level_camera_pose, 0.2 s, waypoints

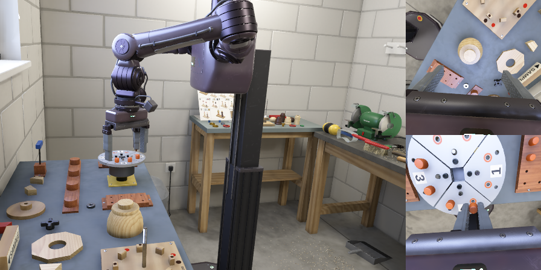R -245 409 1369, 0 100 1, -31 -1 95, 16. L -194 300 937, 0 100 0, -64 0 -77, 110. Base. Camera 552, 2 25 97, 100 -7 0
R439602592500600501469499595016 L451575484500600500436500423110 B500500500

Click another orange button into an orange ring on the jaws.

R439604592500600500469500595000
